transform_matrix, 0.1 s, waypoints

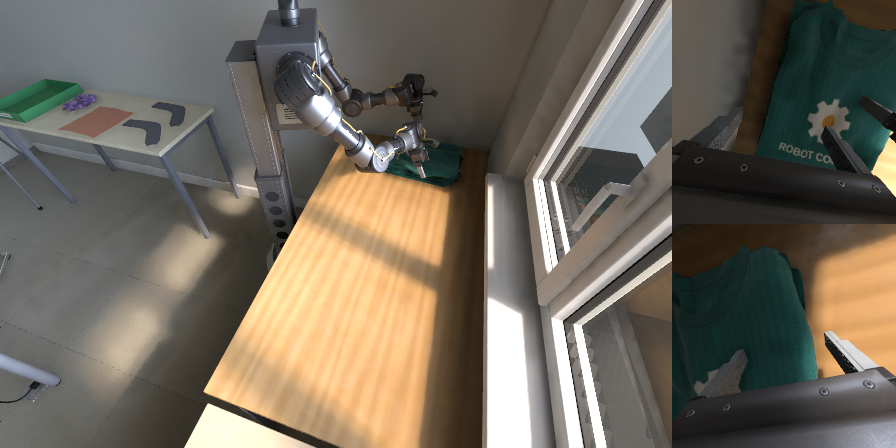R 588 11 66, 41 -5 -91, -35 -93 -10, 108. L 599 238 154, 27 -8 -96, -32 -95 -1, 110. Base. Camera 157 -1112 963, 0 66 -75, 100 -4 -3
right matrix: 0.841 -0.355 0.408 0.588 -0.366 -0.929 -0.054 0.011 0.398 -0.104 -0.911 0.066; gripper: 0.108
left matrix: 0.910 -0.316 0.269 0.599 -0.307 -0.949 -0.077 0.238 0.279 -0.013 -0.960 0.154; gripper: 0.110
base: 0.000 0.000 0.000

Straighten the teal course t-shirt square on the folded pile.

right matrix: 0.838 -0.361 0.409 0.588 -0.373 -0.926 -0.052 0.011 0.397 -0.109 -0.911 0.056
left matrix: 0.909 -0.316 0.272 0.598 -0.307 -0.949 -0.077 0.238 0.283 -0.014 -0.959 0.154
base: 0.001 0.000 0.000
